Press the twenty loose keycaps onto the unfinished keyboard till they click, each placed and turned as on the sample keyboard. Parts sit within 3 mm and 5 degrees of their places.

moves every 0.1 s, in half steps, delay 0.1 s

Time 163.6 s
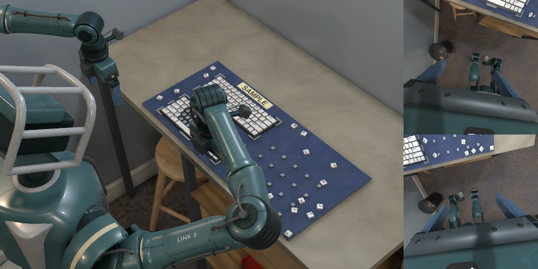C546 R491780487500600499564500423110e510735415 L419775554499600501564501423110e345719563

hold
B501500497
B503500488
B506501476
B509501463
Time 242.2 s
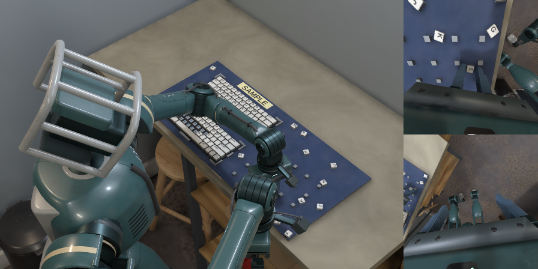C546 R512780424500600500495500400110e477735358 L526844514499600501409500460024e480802571

L499500502501502498489
hold
L500500500500500500500
L500500500500500500496
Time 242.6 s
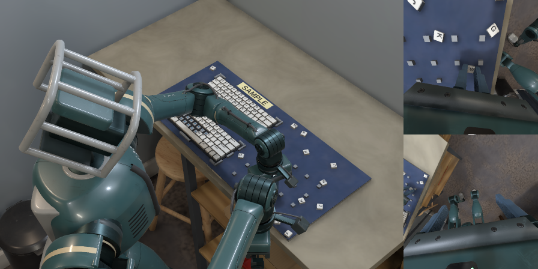C546 R512780424500600500495500400110e477735358 L526844514500600501408500460015e480802571

L500500500500500500500
hold
hold
L500484500
L497470503500496500500
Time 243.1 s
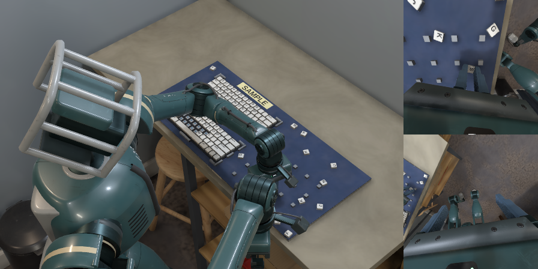C546 R512780424500600500495500400110e477735358 L526843514500600501408500460015e480802571

L486472520500478500500e492484519
L471482541499454502500e472472542
L454486566499428502500e447466563
L441486581500410503500e426462571
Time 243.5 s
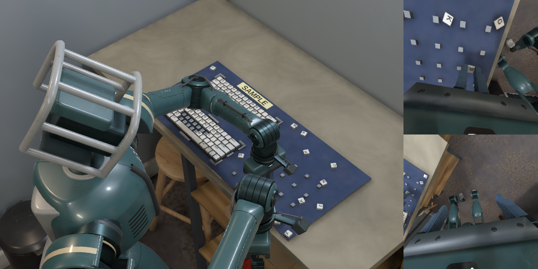C546 R512780424500600500495500400110e477735358 L521838522500600501425500434015e474797579

L435488589500400503500
L437488590500398503500
L437492590500398503500
L435494589502398501500
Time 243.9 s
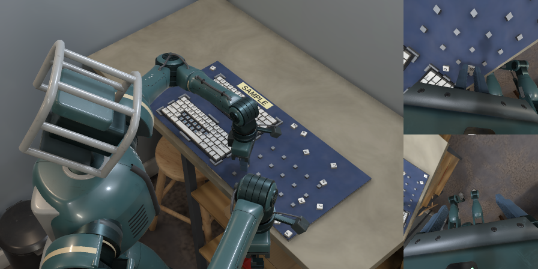C546 R512780424500600500495500400110e477735358 L507836541499600500487500401015e455785593

L436494588502398501500
L436496588502400501500
L438500589502400501500
L437502590500398500500
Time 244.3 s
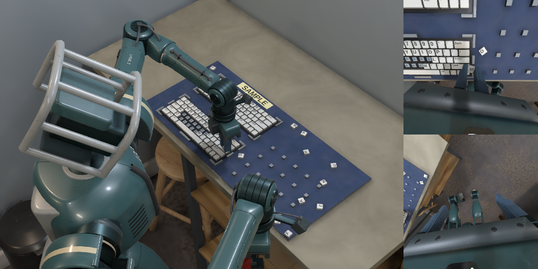C546 R512780424500600500495500400110e477735358 L494836559498600501557502418015e436758599

L437502590500398500500
L438504592500398500500
L438508592502400501500
L438510592502400501500
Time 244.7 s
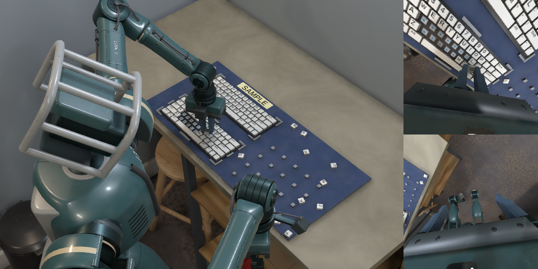C546 R512780424500600500495500400110e477735358 L480837578498600500597502477015e423737593

L437512590503400500500
L438512589503402500500
L447512575503418500500e476486488
L462510557501438498500
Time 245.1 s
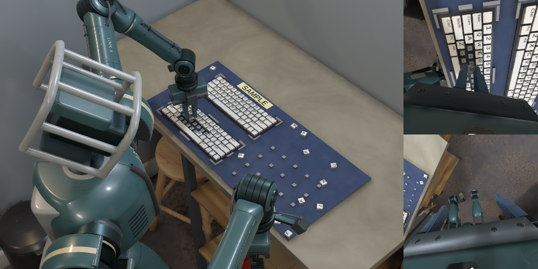C546 R512780424500600500495500400110e477735358 L468839596499600500590501544015e417730589

L476508535500462500500
L486506520502480501500
L496502507502492501500
hold
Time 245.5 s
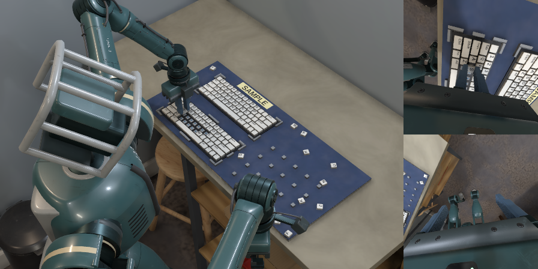C546 R512780424500600500495500400110e477735358 L464840601499600501580500561015e416730588

hold
hold
L498508499
L499512502
L499510502
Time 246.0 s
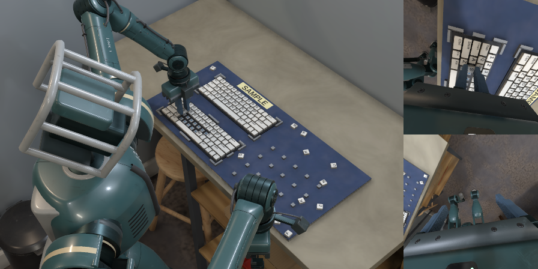C546 R512780424500600500495500400110e477735358 L464842601499600501580501560015e416730589

L500506500500500500510
L501502498500500500506
hold
L500500500
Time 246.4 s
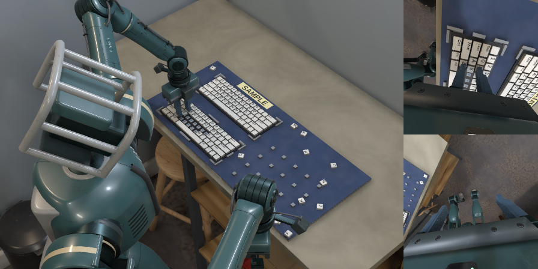C546 R512780424500600500495500400110e477735358 L464842601499600501580501561021e417731589

hold
L500498500
L500494500
hold
hold
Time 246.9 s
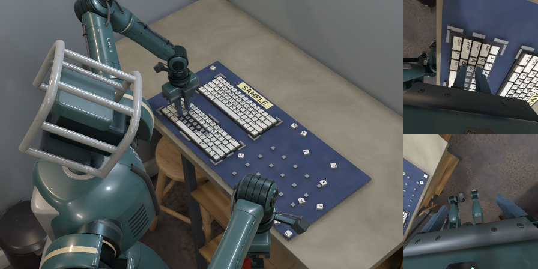C546 R512780424500600500495500400110e477735358 L464842601499600501580501560021e417730589

hold
L500500500500500500479
hold
hold
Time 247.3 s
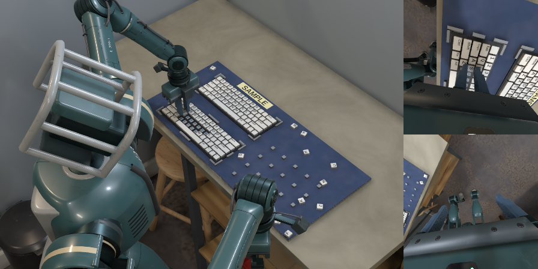C546 R512780424500600500495500400110e477735358 L464842601499600501580501560007e416730589

hold
hold
hold
L500502500
L500508500
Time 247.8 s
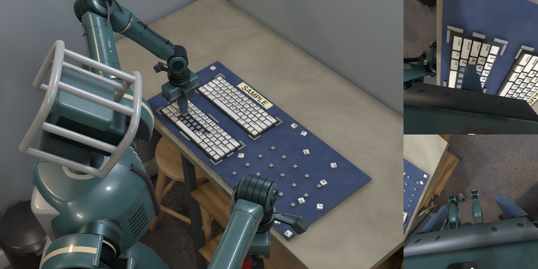C546 R512780424500600500495500400110e477735358 L464842601499600501580501560000e417730589

L501516498
L501520498
L501522498
hold
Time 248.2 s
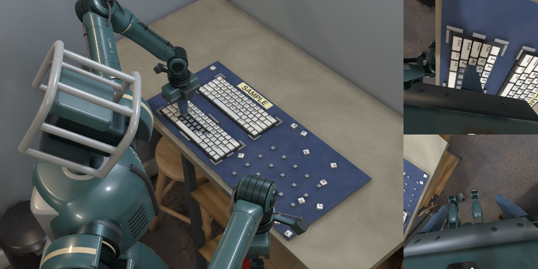C546 R512780423500600500495500400110e477735358 L464843601499600501579500561000e417731590

L500520497497500500500
hold
hold
L500500497
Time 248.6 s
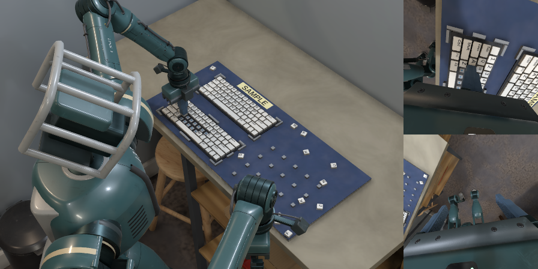C546 R512780423500600500495500400110e477735358 L464843601499600501579500561000e417731589

L504482495497502500524
L520472480498510499500
L536472457500522500500
L557480436500534500500
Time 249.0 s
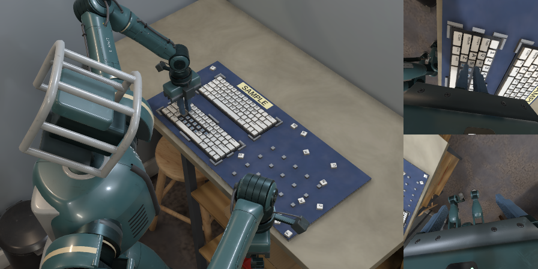C546 R512779424500600500495500400110e477735358 L468838596499600500584501555021e417730589

L573484423500542500500
L581488414500546500500
L579494413500548500500
L579500413498548499500
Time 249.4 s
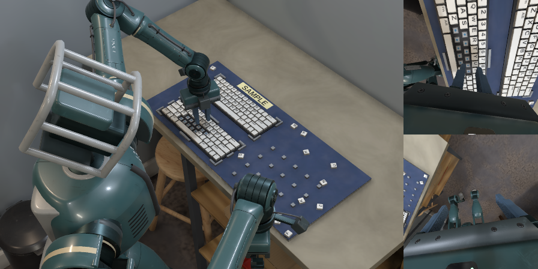C546 R512779424500600500495499400110e477735358 L484836580499600501597501525024e425737593

L579506413498546499500
L579514413500546500500
L578518417500546500500
L568518429498538499500
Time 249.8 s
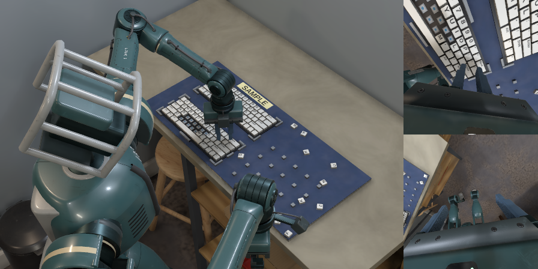C546 R512780424500600499495499400110e477735358 L500838562499600501600501491024e439764599

L551516446498528499500
L530514465501518498500
L516510482501510498500
L506506492500504500500
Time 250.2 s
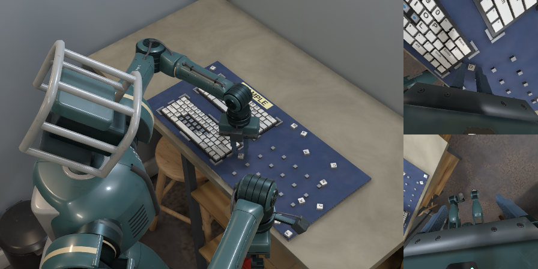C546 R512780424500600500495500400110e477735358 L508841553500600501597501477024e447781596

hold
hold
hold
L500510500
L500520500
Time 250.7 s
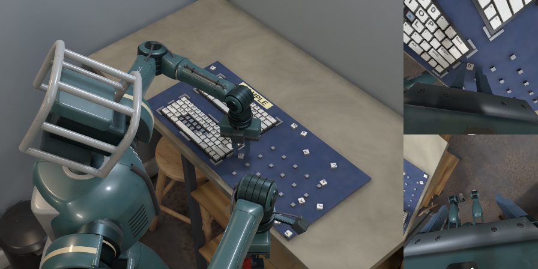C546 R512780424500600500495500400110e477735358 L508841553499600501597501476024e448782596

L500520500
hold
L500502500
hold
